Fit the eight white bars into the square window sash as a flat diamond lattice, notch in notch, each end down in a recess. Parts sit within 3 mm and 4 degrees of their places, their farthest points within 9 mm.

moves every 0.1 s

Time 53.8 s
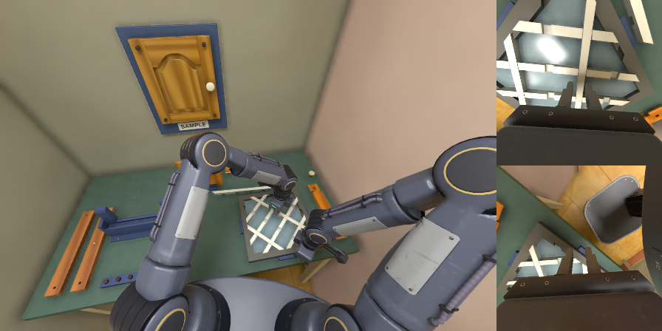C548 R543678301500600500443500418023e575549284 L527684348501600500555500583023e468577326

R494500517500498499500 L454488509500492500500
R490501532501495499500 L447494510500489500500e461488499
R487502544502493499500 L446495510500488500500
R485502551502491499500 L447495510500488500500
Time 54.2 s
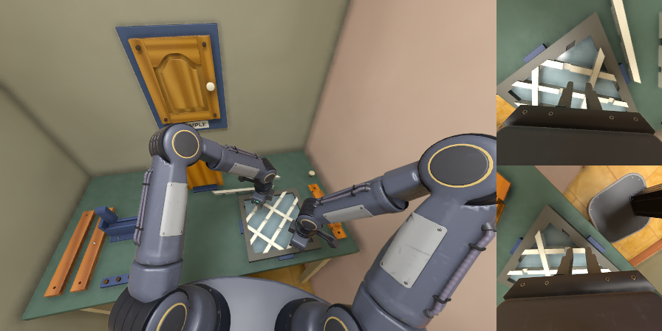C548 R540678313501600501448502414023e574553290 L507680352501600500543499590023e453570325

R484501555502490499500 L446495511500487501500
R484501555502490499500 L447495511500488501500
R484502555503490499500 L450495510500490501500
R485502555503489499500 L462496506500494500500
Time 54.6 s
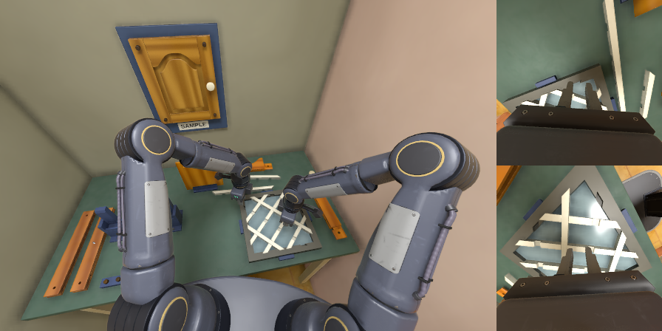C548 R534679336502600504461504408023e572561301 L486678356500600500528500596023e440566321

R485502555503489499500 L475498504500496500500
R485502555503489499500 L489499501
R484502556503489500500 L496499500
R484501556503489500500
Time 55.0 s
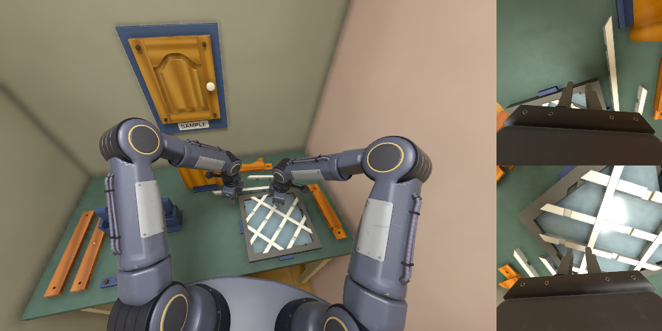C548 R528680358502600507476508403023e568571311 L479678358501600500524500597023e436565320

R485501555503490500500e489532523
R484501556504490500500e485535523
R485502555504490499500e482536521
R484501554503490499500
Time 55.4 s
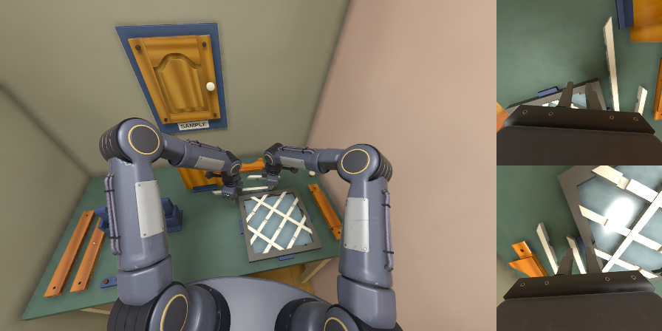C548 R521681382502599511491511401023e562585320 L479678358500600500524500597023e436565319

R485501551503492500500
R489502541503494500500
R492504529502496500500
R496508514
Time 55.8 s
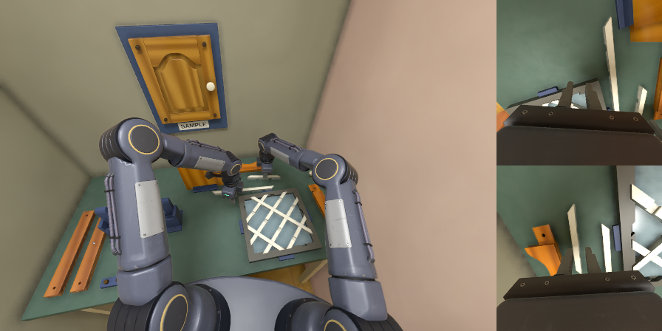C548 R517682398501599513499513401023e552598326 L479678357500600500524500597023e436565319

R499511505
R501508500501500500500
hold
hold
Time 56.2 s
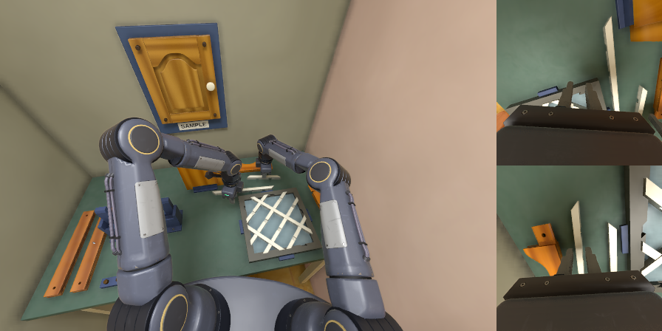C548 R516686400501599514501514401023e551602327 L479678357500600500524500597023e436565319

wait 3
R501499499 L501499499
hold
hold
L501500499
hold
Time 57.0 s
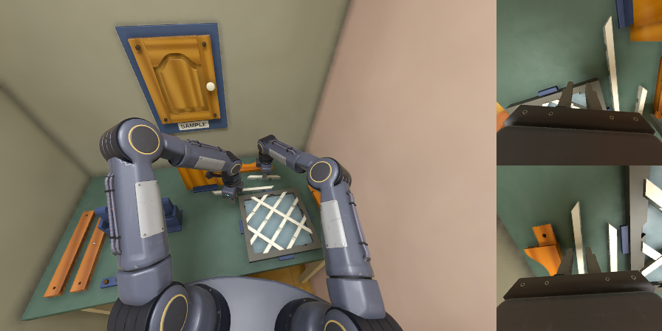C548 R516686400501599514500514401023e551601327 L480678357500600500524500597023e436565320

hold
R501502499
R501507500500499501500
R501514501 L500499499
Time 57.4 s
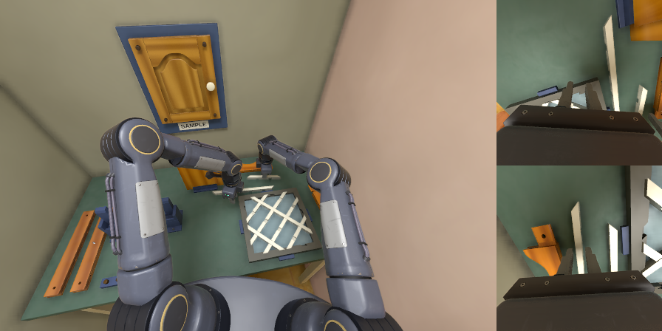C548 R517687401500599514501514401023e551602327 L480678358500600500524500597023e436565320

R500517502
R500516501
R500511501
hold
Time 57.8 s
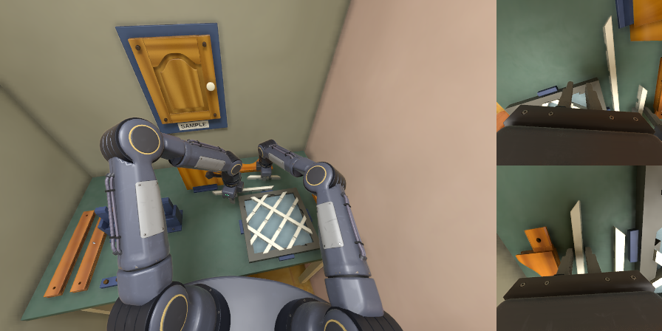C548 R517694401500599514501514401023e550607328 L480678357500600500524500597023e436565320

R500501499
hold
R500499499500500500477
hold
hold
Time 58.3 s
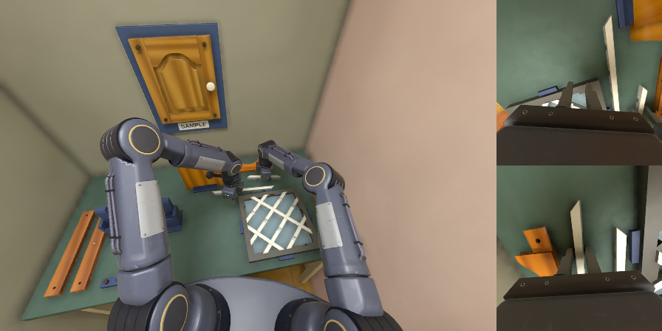C548 R516694402500599514501514401023e550608328 L480678357500600500524500597023e436565320

R500499498
hold
hold
hold
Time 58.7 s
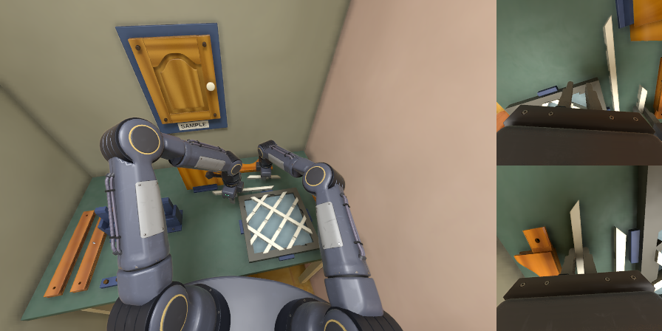C548 R516694402500599514501514401013e550608328 L480678357500600500524500597023e436565320

hold
R500490499
R501481498
R502471495500502500500
R505468490498505500500
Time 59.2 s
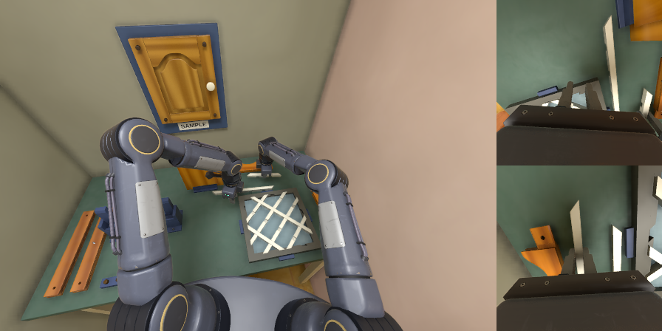C548 R517689401500599514501514401013e551603327 L480678357500600500524500597023e436565319

R513475479496511500500
R520489466494515501500
R527498455493518501500
R530499449492519502500e536474485
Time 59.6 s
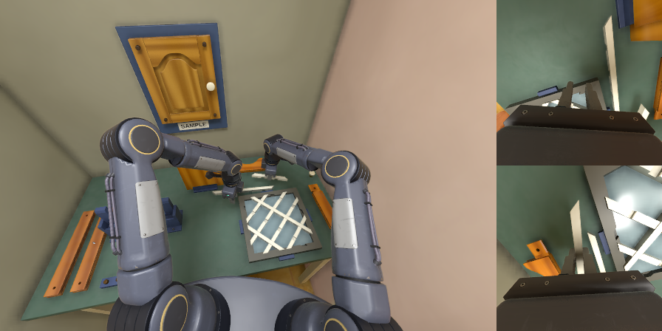C548 R524682389501600507481507402013e560591323 L480678357500600500524500597023e436565320

R530499447492519502500e537476483
R530500448493519503500
R527501452493519503500
R523504458493518503500
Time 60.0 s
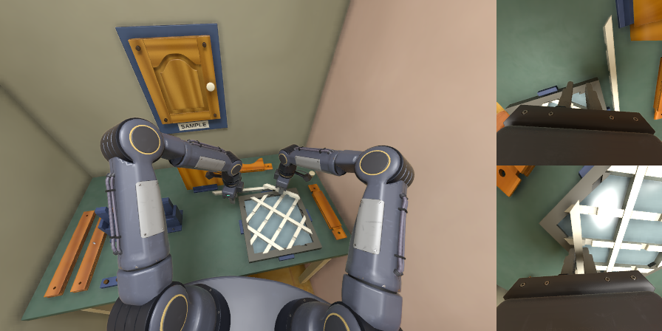C548 R534682371498600499459498409013e574581315 L480678358500600500524500597023e436566320

R515509471495514503500
R509513483497508502500
R503509493498503501500
hold
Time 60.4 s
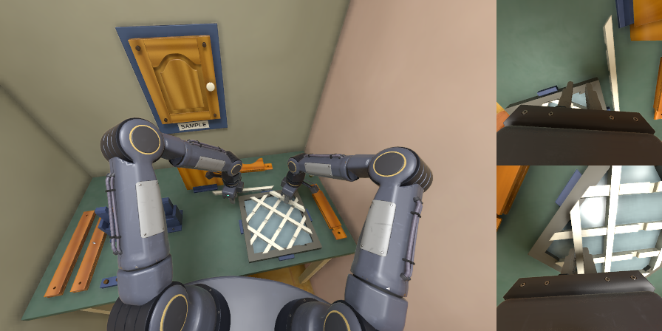C548 R540686360494600492444490418013e578580313 L480678358500600500524500597023e436566320

hold
R500499499
hold
hold
R500503499500501500500
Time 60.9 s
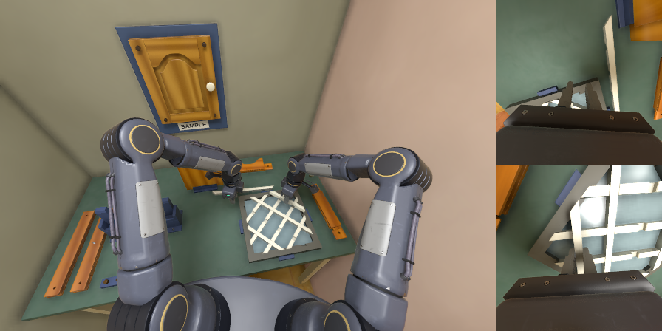C548 R540686360494600492444490418013e578580313 L480678358500600500524500597023e436565320

R500506499
R500509499
R500509500
R501505500
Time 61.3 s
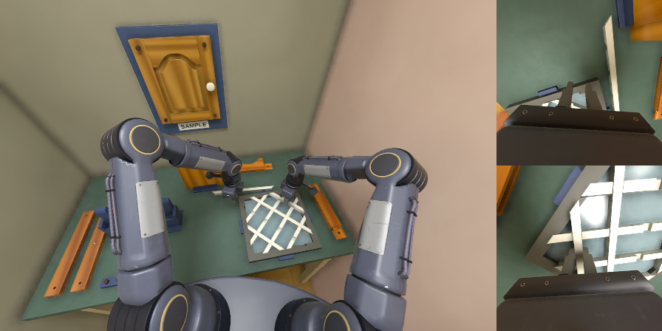C548 R540689360494599492443490418013e578582314 L480678358500600500524500597023e436566320

R502501501
R502501502501500499500
R502501502503500498500
R502501502506500496500
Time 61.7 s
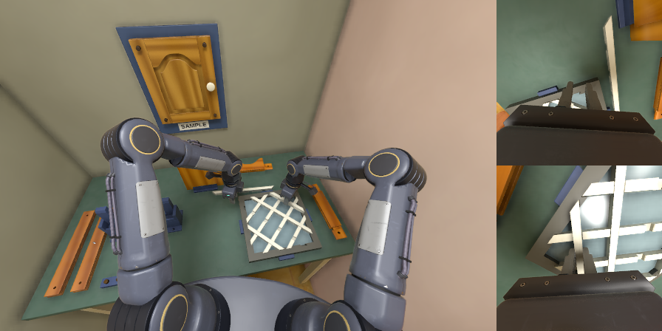C548 R540690361495600494443492418013e578582314 L480678358500600500524500597023e436566320

R502501501508500495500
R502503500
R501505499
R501507499
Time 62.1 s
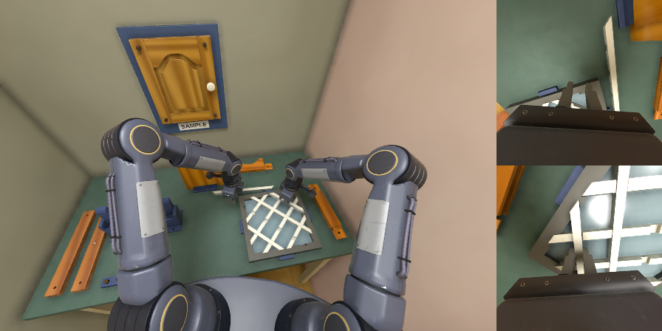C548 R540690361499600500443499418013e575579314 L480678358500600500524500597023e436566320

R500508499
R500509499
R500510498
R501510498500500500500
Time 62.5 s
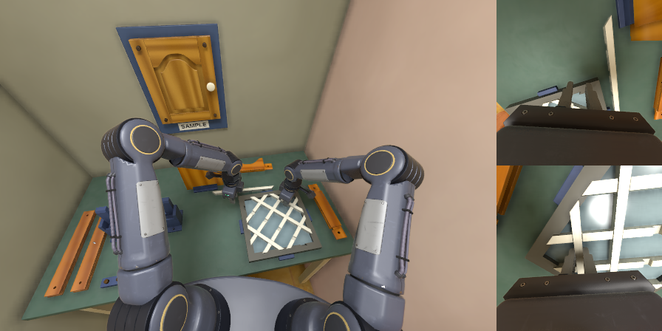C548 R540692361499600500443499418013e575580315 L480678358500600500524500597023e436566321

R501505499
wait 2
R501501499
R501500499500500500510
hold
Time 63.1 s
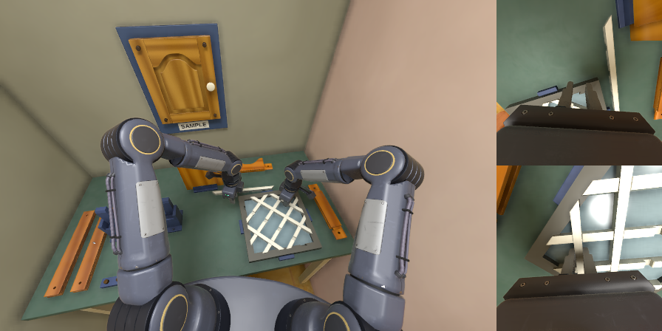C548 R540692361499600500443499418013e575580314 L480678358500600500524500597023e436566320

R500500499
hold
hold
hold
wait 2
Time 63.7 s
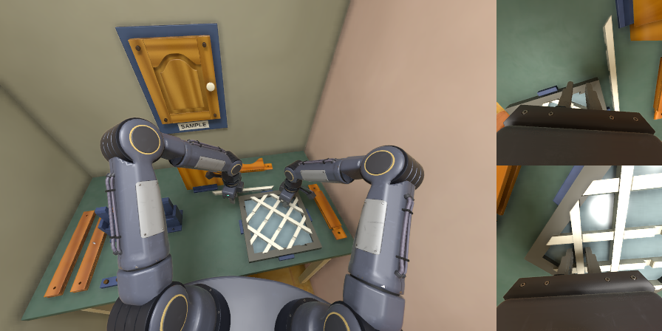C548 R540692361499600500443499418023e575580314 L480678358500600500524500597023e436565320

R500490499 L509501499500498501500
R502481499 L520503500500496502500
R509473496 L533505504501493504500
R519472490 L539508509501490507500
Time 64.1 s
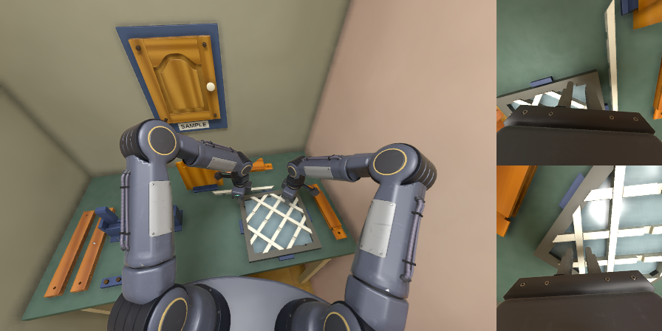C548 R543685360499600500443500418023e576576311 L489680359496600500517500599023e444567322

R533478484 L533509517501487509500
R544487480500500499500 L521510525501484509500
R550492477 L505510535501484508500
R547493478e527491473 L492509539500487507500
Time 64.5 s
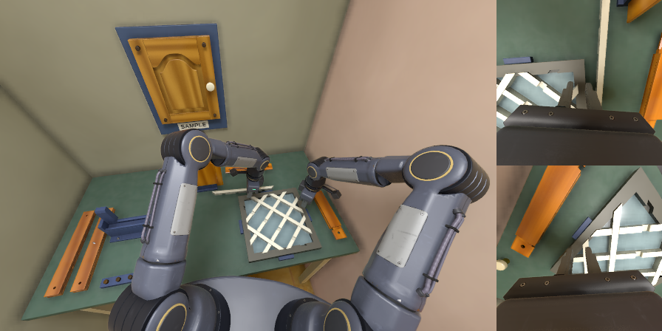C548 R560679352500600500443500418023e585569301 L496684371484599499496501600023e459576327

R537493482 L485507536500491506500
R523496488 L485504526500494504500
R511497494 L490502514
L496500504
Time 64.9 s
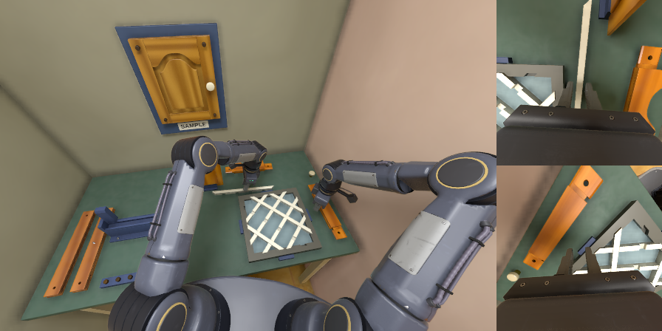C548 R569678348500600500443500418023e592566294 L491686380479598497488501599023e462585331

hold
hold
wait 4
R498500499 L498500499
hold
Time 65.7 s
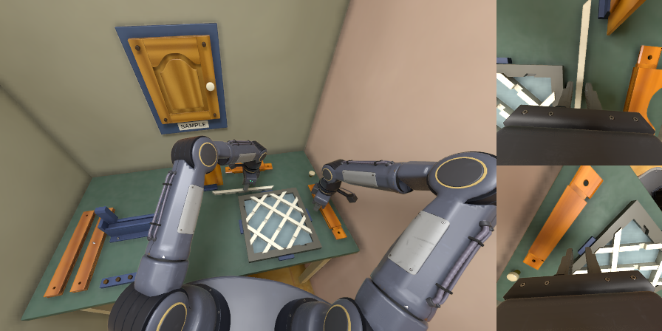C548 R569678348500600500443500418023e591566294 L491686380479598497489501599023e462585331

L499499499
hold
hold
L498503499
L497508500
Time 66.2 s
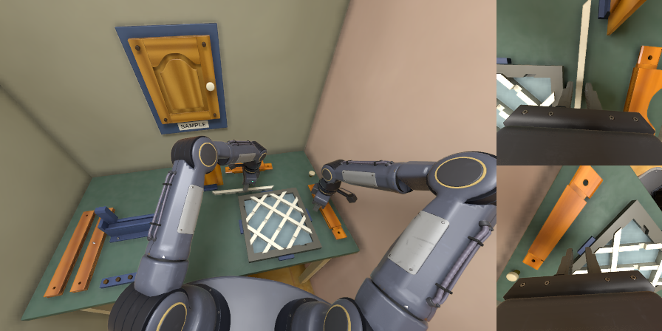C548 R569678348500600500443500418023e591566294 L491686380479598497489500599023e461585331

L496515499
L496518499501500500500
L496515499
L496510499
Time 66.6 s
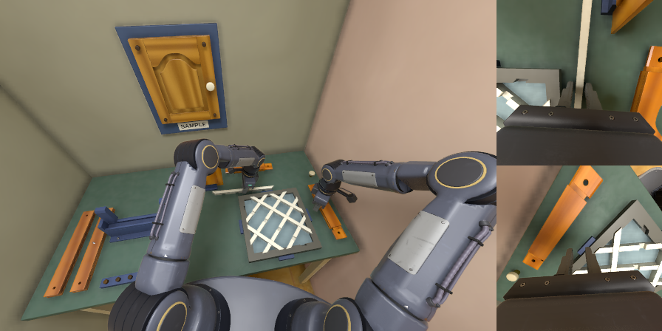C548 R569678348500600500443500418023e591566294 L490693380479598498489500599023e462588332

hold
L499501499
hold
L500499499500500500477
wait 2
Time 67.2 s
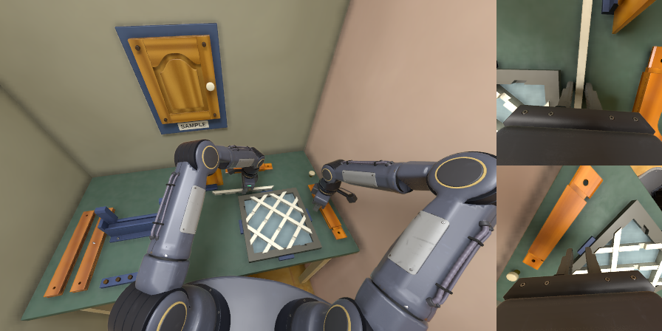C548 R569678348500600500443500418023e591566294 L489694380479598498489500599023e462589333

hold
hold
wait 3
L499491499
L499482499
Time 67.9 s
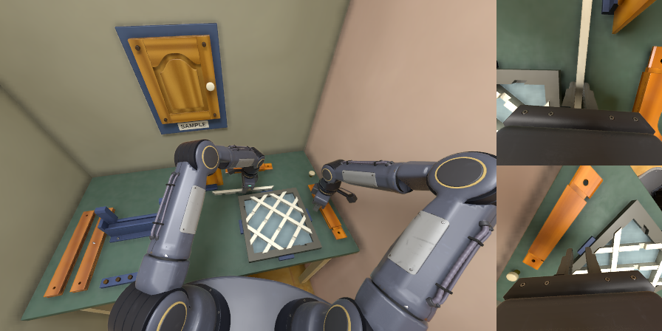C548 R569678348500600500443500418023e591566294 L489693380479598498489500599013e462588332

L501472496500501500500
L504469491500503500500
L512475480501509500500
L520487469502514500500
